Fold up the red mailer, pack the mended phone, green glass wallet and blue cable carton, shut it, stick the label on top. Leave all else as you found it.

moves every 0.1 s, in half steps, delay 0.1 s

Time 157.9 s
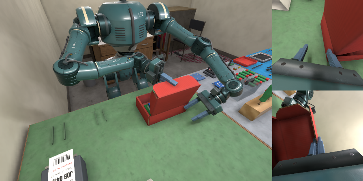C541 R539577347571514431505401486002e435561349 L563619346423562486482500598064e591565424

R502500495482504495500
hold
R499496494
hold
hold
R499488498522504510500
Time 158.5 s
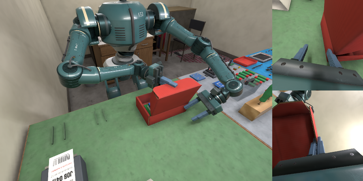C541 R540578347571500430500400500002e436564350 L563619346423562486482500598064e591565424

R497482503546502518522
R496478511557500524500e500446485
R496482515560500525522e504440485
R495480518557500524500 L502500499
R491474524552500522500
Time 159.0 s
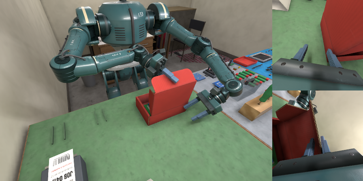C541 R539574349568537437516408463026e436554347 L563619346423562486482500598065e591565424

R485462535538500516500
R485454544523500511505
R504456538517508518500
R528462522520514528500
R551470510523520540500
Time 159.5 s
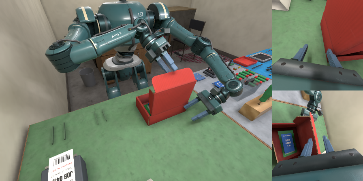C541 R537565357559565452528428437035e441543346 L563618346423562486482500598065e591565425

R559478499526524547505
R559486495531522547500
R552496489533518542500
R536518479540510534500
R522536472545504526500
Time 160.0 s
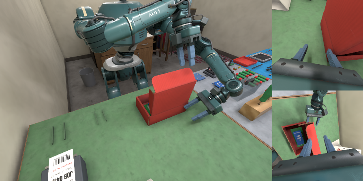C541 R551559357519592465538460416040e471530357 L563619346423562486482500598065e591565425

R511536475534502515500
R504518485516502506500
hold
R499502498
R501502497500500500500
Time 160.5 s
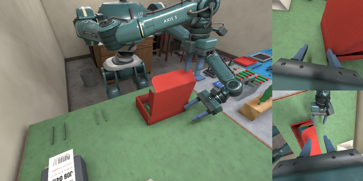C541 R554565353505599487540486409040e479532362 L563619346423562486482500598065e591565425

hold
hold
R495514509
R490528518
R486530526
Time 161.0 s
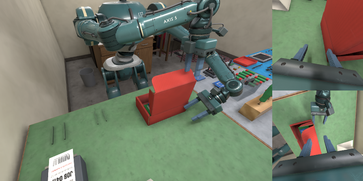C541 R554566354505599487540486409040e479532362 L563619346423562486482500598065e591565425

R483522534e481516487
R482520541e483502488
R482520541e482494489
R482524541503500501500e487500491
R484530538505500502500
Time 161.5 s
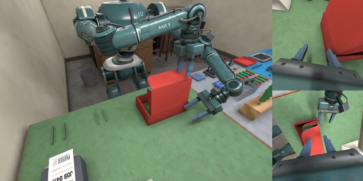C541 R549572363506599487539486409040e474535358 L563618346423562486482500598065e591565424

R485534534
R486540533505498502500
R488540526
R491544519506500504500
R493546514512502508500
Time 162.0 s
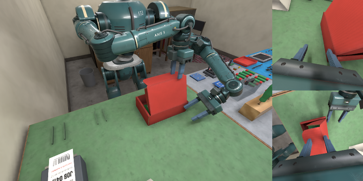C541 R546581372505599491540490409040e472540357 L563619346423562486482500598065e590564424

R496546511517500508504
R495544509
R494540511497500499504
R494538511486500493500
R496538511481500491500
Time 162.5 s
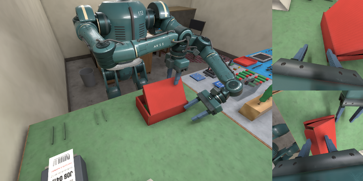C541 R544592376501600499540498408046e472547358 L563619346423562486482500598065e590564424

R495538509479500492500
R496536506479500492500
R498526501486500493500
hold
hold
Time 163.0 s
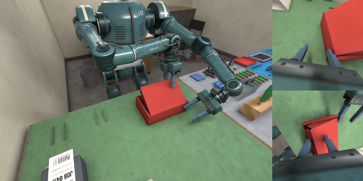C541 R542600379508598483540481410047e470550357 L563618346423562486482500598065e590564424

R502504495500500500503
hold
hold
R501500493498502501500
hold
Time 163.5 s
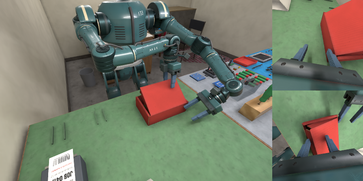C541 R542600379508598483540481410051e470551357 L563618346423562486482500598065e590564424

hold
hold
R501510497491500495500
R498518501484500494500
R495524504481500493500
R495524504481500493500
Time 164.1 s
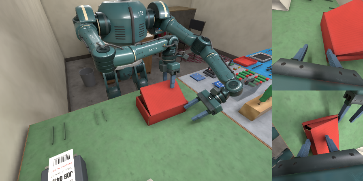C541 R542602380510597478539476411051e470551357 L563618346423562486482500598065e590564424

R495524504483500492500
R495522504489500496500
R493514510503500503500
R491508513519500509509
R492506517526500512500
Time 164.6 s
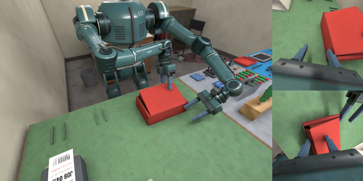C541 R541607382514594469538466414051e471553358 L563619346423562486482500598065e590564424

R492510517523500511510
R493516514514500507500
R494522511508500503500
R496526511505500502500
R497528508506500504495
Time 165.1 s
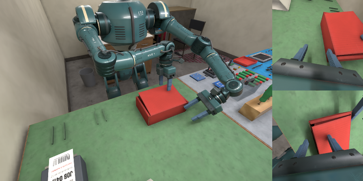C541 R539609386507598484540482410064e470557358 L563619346423562486482500598065e590564424

R499528503505500502500
R499526503504500500500
R500518500
hold
hold
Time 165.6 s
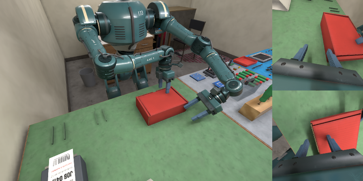C541 R539615387507599487540486410060e469560359 L563618346423562486482500598065e590564424

R494482501496500500495 L514482496500498500500
R488454499490502498500 L524462495499496498460
R488432497486502493500 L522452501500490491460
R486434498486500493500 L508458512500486480460
R491458500 L497462521498480472460
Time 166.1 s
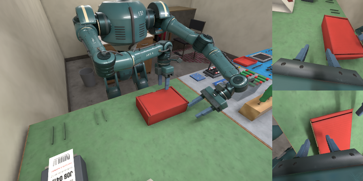C541 R537607387509598481539479410055e469556358 L566612346425564483478501598053e594561427

R497482499497500499500 L489464529497476466460
L486464533497474464464
L485462534496474462500e535434548
L484460536498474461500
L485460534498474463500
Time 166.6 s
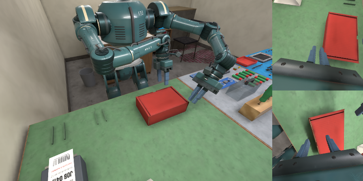C541 R536602386510597477539475411055e468553357 L564602352453582468460513591008e607548443

L490474522498484477500
hold
hold
hold
L498500501500500500500 B499500500
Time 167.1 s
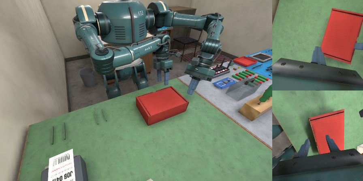C541 R536602386510597477539475411055e468553357 L562597357472588462452522585000e608540446

B493500500
B484500500
B480499500
B486499500
hold
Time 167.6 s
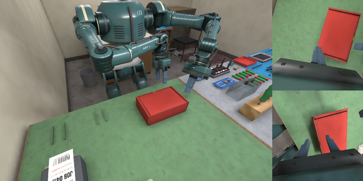C541 R533602391510597477539475411055e466553361 L560597362472588462452522585000e606540450

hold
hold
hold
L500498500
hold
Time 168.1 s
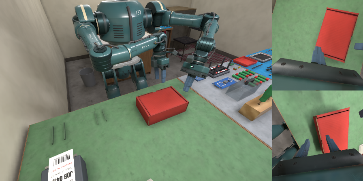C541 R533602392510597477539475411055e465553362 L559597363472588462452522585000e606540451

hold
hold
R464500466491500495481
R431502431483500492500
R412502415478500490500
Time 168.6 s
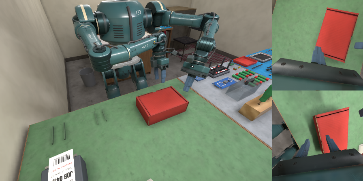C541 R530602390511596475539472412055e462553361 L559597363472588462452522585000e606540451

R413502417478498490500
R414502419478498490500
R413502417478500490500
R412504419478500490500
R410504420476500491500
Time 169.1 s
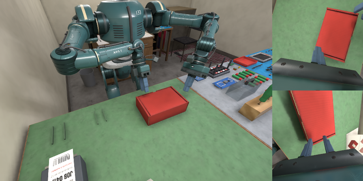C541 R508602367521588457536452420036e432550353 L559597363472588462452522585000e606540451

R409506423476500491500
R409506423475500489500
R408506426475500489500
R407506426473500488500
R407508428473500488500
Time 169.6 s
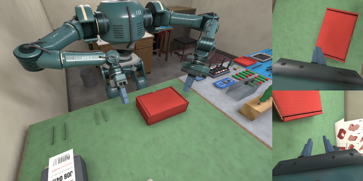C541 R484603347529574439530433433036e398549359 L559597363472588462452522585000e606540451

R406508429473498488500
R405506427474498488500
R405504427474500488500
R406506429473500488500
R406506431473500488500
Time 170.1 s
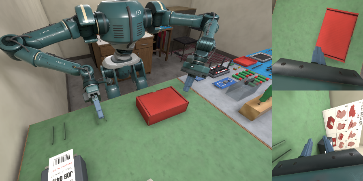C541 R459605328537554424522416451036e371546378 L559596363472588462452522585000e606540451

R406504431473500488500
R406504431474498488500
R408506434475498489500
R418504441478500490500
R447502463486500493500
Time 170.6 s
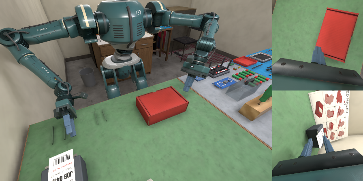C541 R435607309542530414513405473036e363543389 L559597363472588462452522585000e606540451

R476500482492500497500
R495498494
R499500498
hold
hold
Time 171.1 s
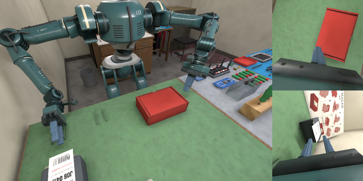C541 R427607304543523412510403480036e363544389 L559597363472588462452522585000e606540451

hold
hold
R502500499
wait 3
R511510486500500500493e507518490
R520520471500500500484
R521522464
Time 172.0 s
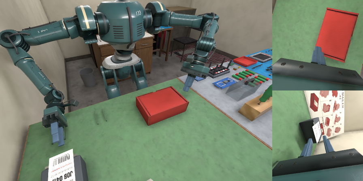C541 R429609302543523412510403480036e364545388 L559597363472588462452522585000e606540451

R518516467
R514510474
R511504477
R505500487
R503502497
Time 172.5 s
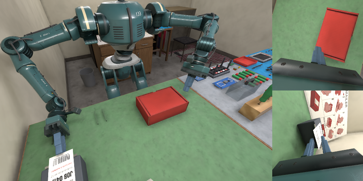C541 R433612295543523412510403480020e368550382 L559596363472588462452522585000e606540451

hold
R500500500500500500480
R500500500
hold
hold
